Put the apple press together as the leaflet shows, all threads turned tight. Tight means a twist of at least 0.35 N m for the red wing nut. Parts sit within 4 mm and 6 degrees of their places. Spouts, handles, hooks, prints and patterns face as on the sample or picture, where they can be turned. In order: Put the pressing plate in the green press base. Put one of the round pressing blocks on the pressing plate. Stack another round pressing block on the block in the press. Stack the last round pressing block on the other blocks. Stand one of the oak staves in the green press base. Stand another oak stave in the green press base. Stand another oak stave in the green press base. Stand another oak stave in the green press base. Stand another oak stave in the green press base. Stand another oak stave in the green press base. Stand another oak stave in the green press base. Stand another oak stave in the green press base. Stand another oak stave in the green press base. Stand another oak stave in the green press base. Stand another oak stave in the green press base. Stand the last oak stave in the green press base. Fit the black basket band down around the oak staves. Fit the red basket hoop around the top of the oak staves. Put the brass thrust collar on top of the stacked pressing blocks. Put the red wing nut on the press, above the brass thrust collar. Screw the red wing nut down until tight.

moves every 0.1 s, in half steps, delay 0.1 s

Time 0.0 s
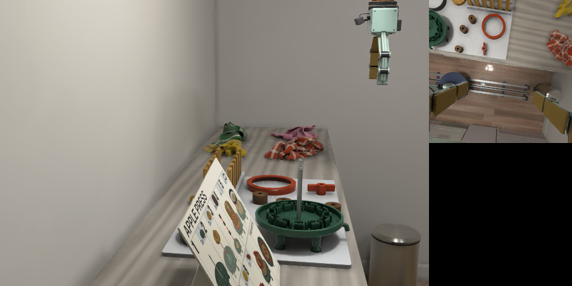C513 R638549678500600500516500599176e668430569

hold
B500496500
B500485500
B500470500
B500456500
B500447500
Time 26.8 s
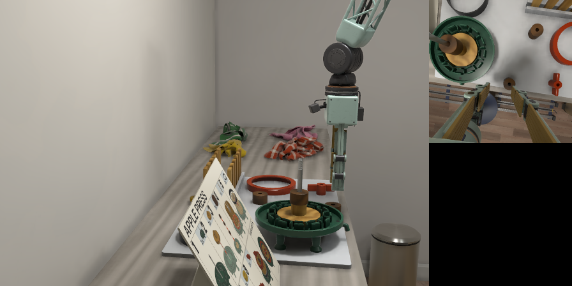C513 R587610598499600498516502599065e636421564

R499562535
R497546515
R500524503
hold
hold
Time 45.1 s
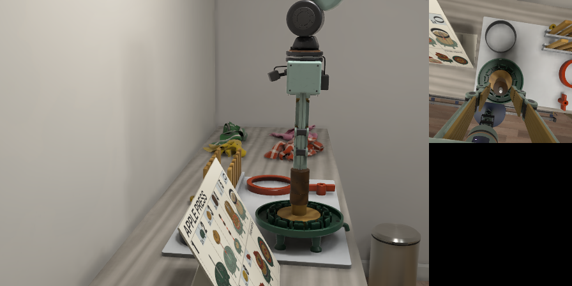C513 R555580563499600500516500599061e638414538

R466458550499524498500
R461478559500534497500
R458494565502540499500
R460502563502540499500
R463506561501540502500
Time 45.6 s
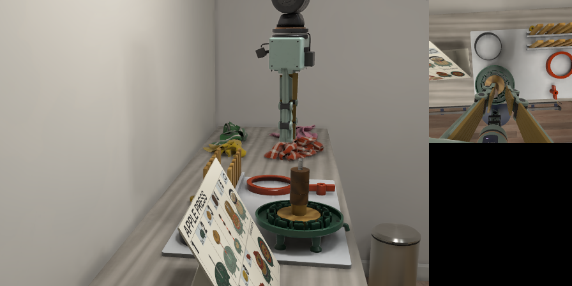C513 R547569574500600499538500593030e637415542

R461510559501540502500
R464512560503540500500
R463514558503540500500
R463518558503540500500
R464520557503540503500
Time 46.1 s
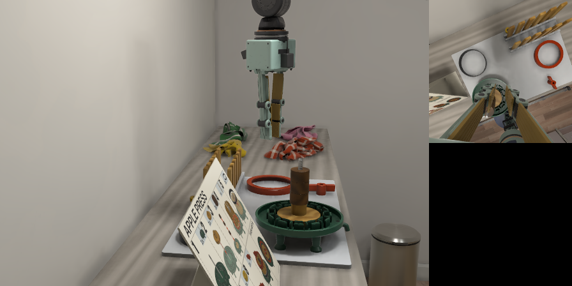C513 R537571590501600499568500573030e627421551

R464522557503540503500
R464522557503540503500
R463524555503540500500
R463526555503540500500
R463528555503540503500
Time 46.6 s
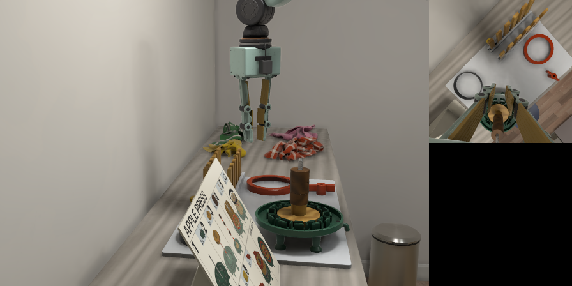C513 R528576604501600499590500544030e617429560

R466530555503538503500
R468530551503538503500
R466534550501540502500
R468536551501540502500
R468542551504538502500
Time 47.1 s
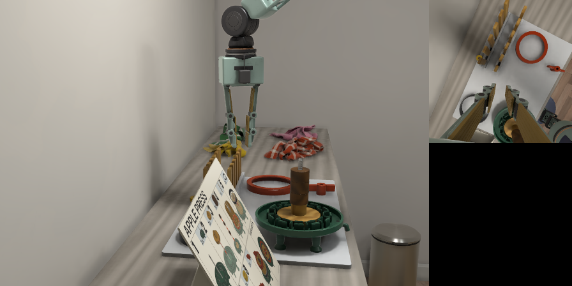C513 R519584618501600499599499510030e607439570

R468554549504534502500
R471562543503526503500
R481560530503516503500
R493546514
R498522501
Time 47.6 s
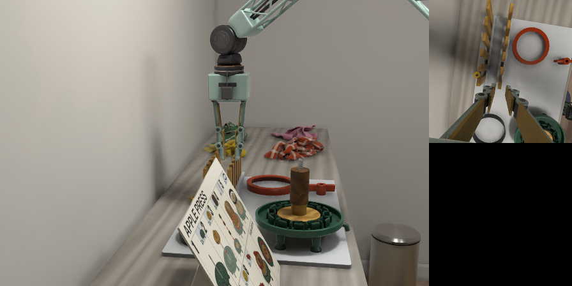C513 R512597629501600499599499483030e598451579

hold
hold
hold
R502512499
R502524499
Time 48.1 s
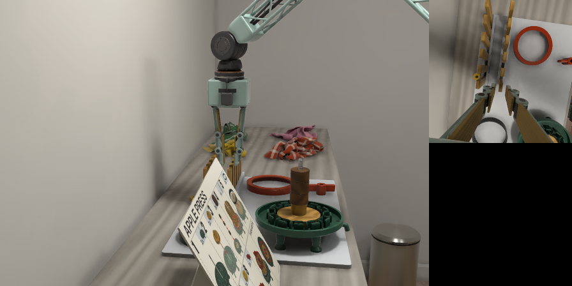C513 R512600629500600500599500483030e597451579

R502536499
R502540499
R500536500
R498526501
R500512500
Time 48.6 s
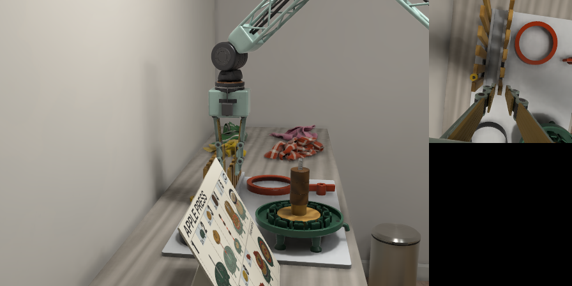C513 R512608629500600500599500483030e594455581

hold
hold
hold
R500500500500500500470
hold
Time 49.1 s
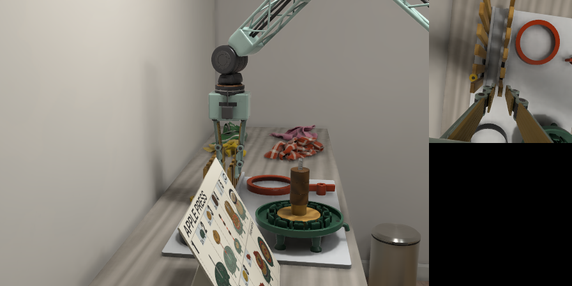C513 R512610629500600500599500483030e594455581

hold
hold
hold
hold
hold
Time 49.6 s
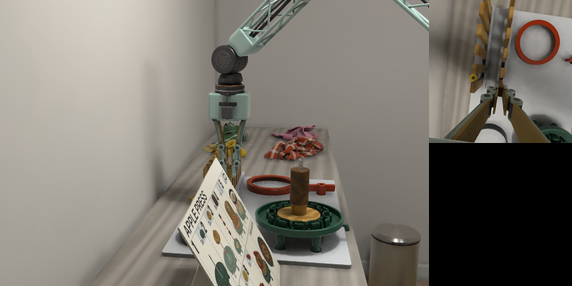C513 R512610629500600500599500483010e594455581

hold
hold
R500494500
R500484500
R500462500
R502442499
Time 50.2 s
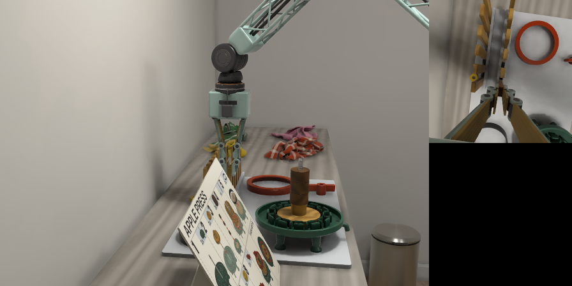C513 R512608629500600500599500483010e594455581

R510418484499504498500
R520406465499510498500
R531406444500518500500
R541412431499526498500
R546420421497532497500
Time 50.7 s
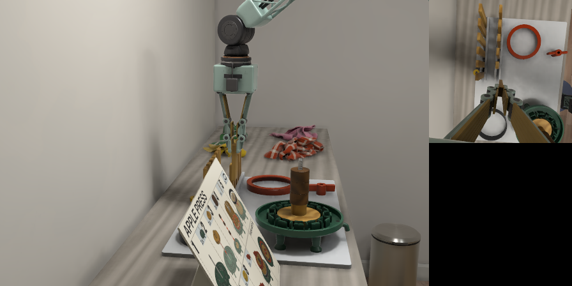C513 R517587621499600501597502474010e604442573

R548426417497534497500
R549432416497534497500
R551436412497534497500
R552440411496536495500
R554444409495536497500
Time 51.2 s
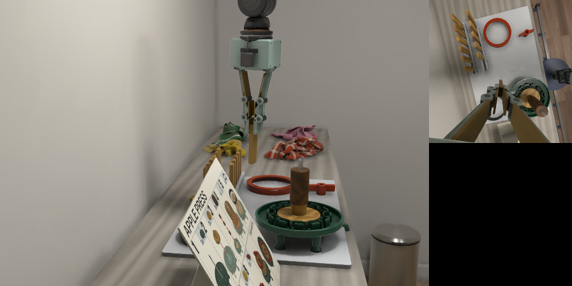C513 R529569600498600502584502446010e621426557

R556448408495534497500
R556450405495534497500
R556456402496536495500
R557460401497536497500
R559470400497534497500
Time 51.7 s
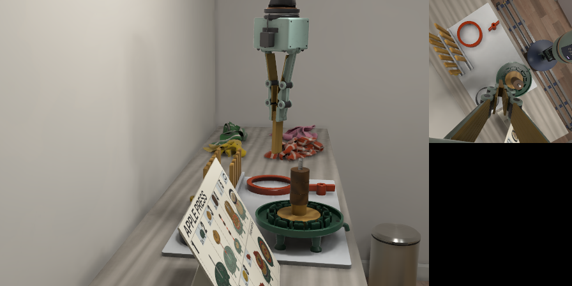C513 R543556576499600501563502423010e639414541

R561478398496534498500
R558496398495532497500
R556512402495530497500
R543540424495522497500
R531562447495514497500
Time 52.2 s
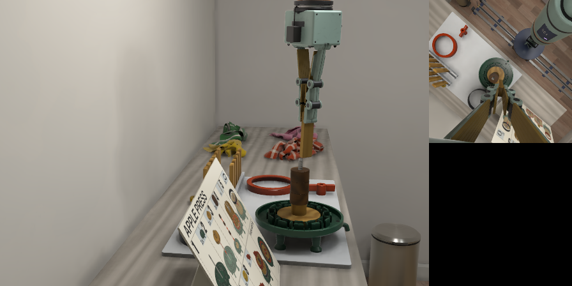C513 R558554551499600502539502408010e656407529

R515564474
R505548490496504498500
R502524499
hold
R502500499
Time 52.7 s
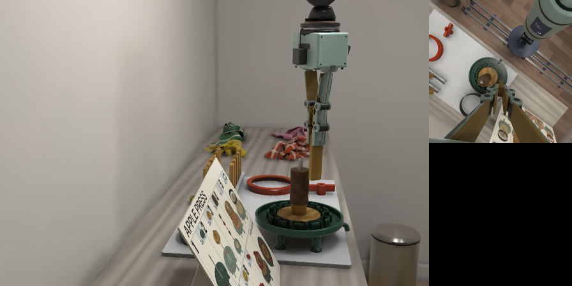C513 R561566546500600499534499406010e653408529

R500500500
R500504500
R498516501500498500500
R500534503
R498562501
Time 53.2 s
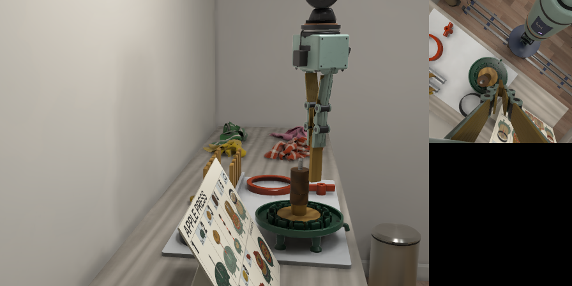C513 R561568546500600500535500406010e652409529

R498582501
R498592501
R500586500
R502564499
R500546500
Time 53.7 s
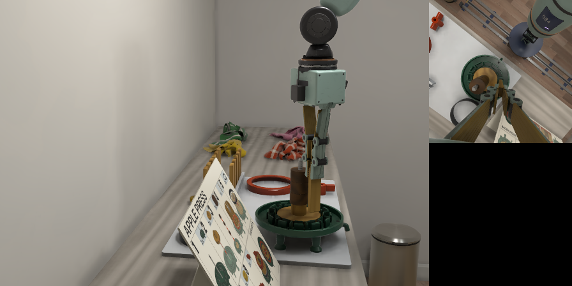C513 R561588546501600499535499406010e638414532

R503534500
R500530500
R500524500
R500518500
R500514500
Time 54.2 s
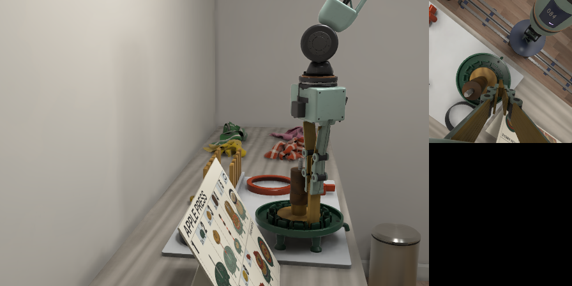C513 R561596546500600499535499406010e630417533

R500508500
R500504500
hold
hold
R500504500500500500512
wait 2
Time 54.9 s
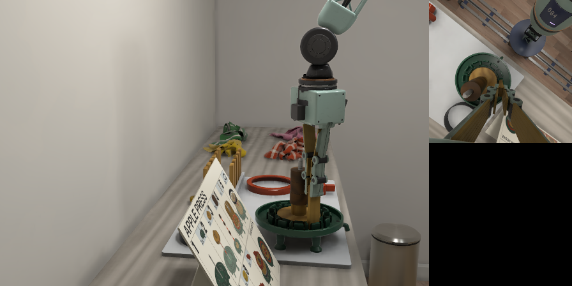C513 R561597546500600500535499406010e629418533

hold
hold
hold
hold
hold
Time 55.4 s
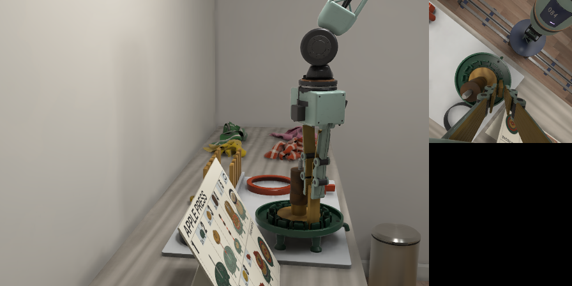C513 R561598546500600499535499406022e629418533

hold
hold
R500482500
R500460500
R500428500
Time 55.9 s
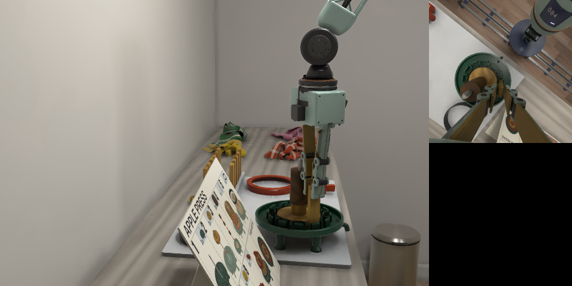C513 R561597546500600499535499406022e630417533

R500412503
R495408512500498500500
R486420527500496500508
R470444557500488497500
R456464585500480497500
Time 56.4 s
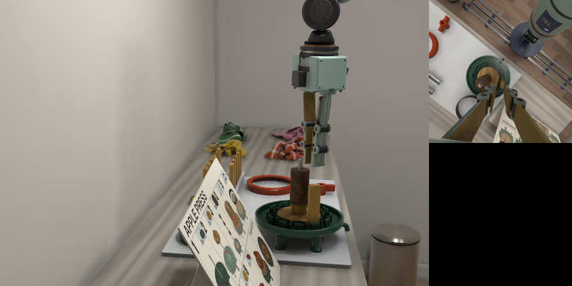C513 R560577548499600500537500407022e645411531

R448484605502472499500
R444494611500466500500
R447504611503464500500
R446512612503464500500
R447516608504464502500
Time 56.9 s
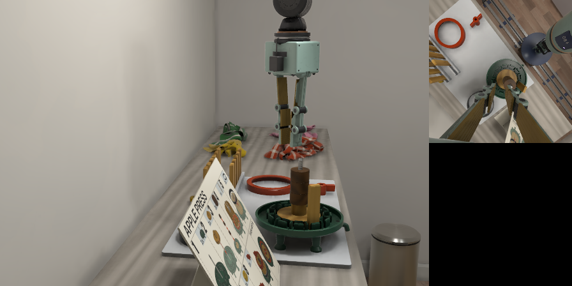C513 R548571573501600498558498419030e636416542

R446518609504464502500
R447522608504464502500
R446526609505464503500
R446530609505464503500
R447532608504464505500
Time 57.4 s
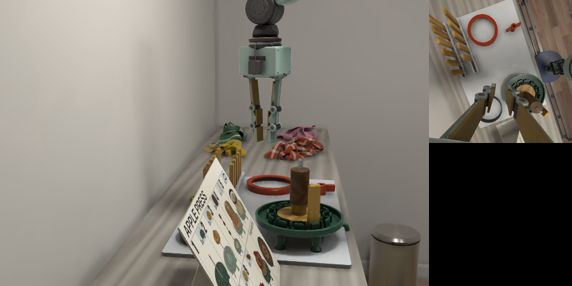C513 R534576600501600498581498442030e621426558

R449538607503464503500
R451542605504466502500
R448546602505466503500
R451552600505468503500
R458560589504474505500
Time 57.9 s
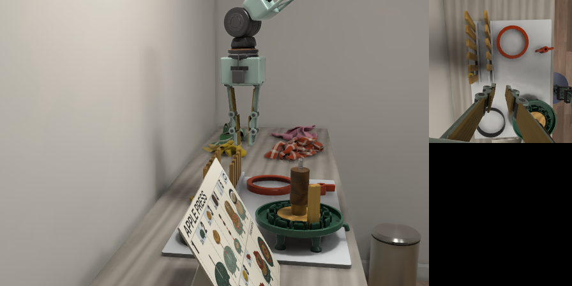C513 R521585627502600498595498470030e607441575

R463568574504482505500
R478560545
R490546519
R498526504
R500510500504500502500
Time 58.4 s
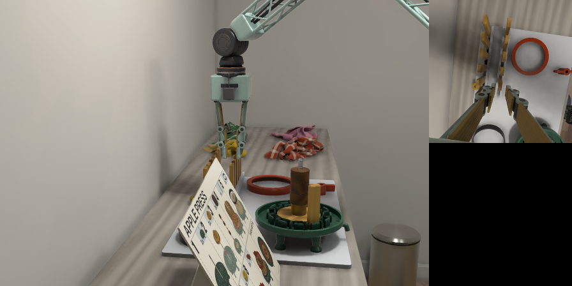C513 R514599642501600498599499483030e598455586

hold
R500500500
R501502502
R500512503
R500524503
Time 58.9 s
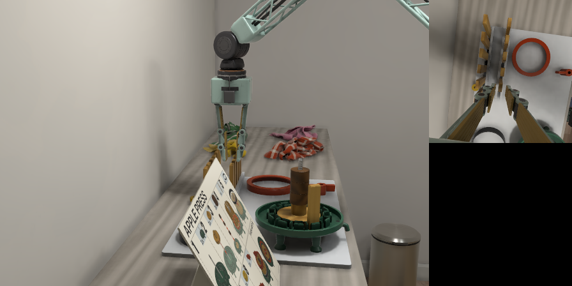C513 R514600642500600500599500483030e598454586

R498536501
R500540500
R502536499
R500526500
R500512500
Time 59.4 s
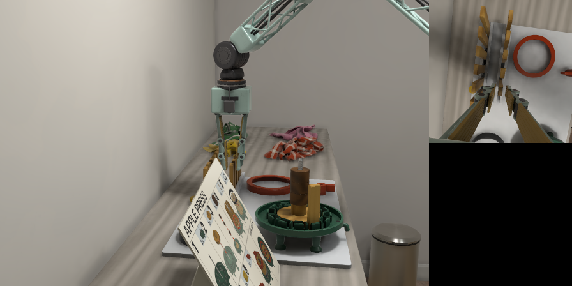C513 R514609642501600500599500483030e595458588

hold
hold
hold
R500500500500500500470
hold
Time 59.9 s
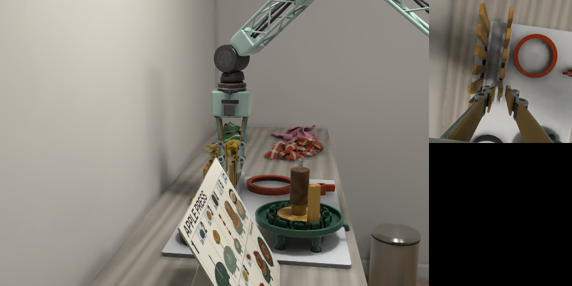C513 R514610642500600500599500483030e595458588

hold
hold
hold
hold
hold
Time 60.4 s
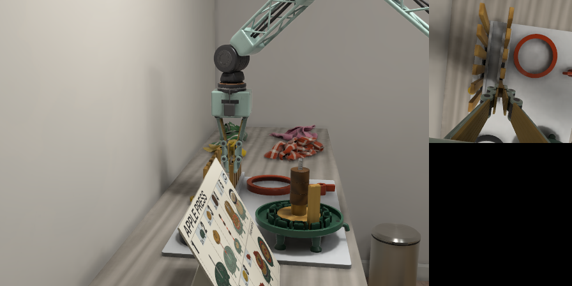C513 R514610642500600500599500483010e595458588

R500494500
R500486500
R500466500
R500446497
R508422485
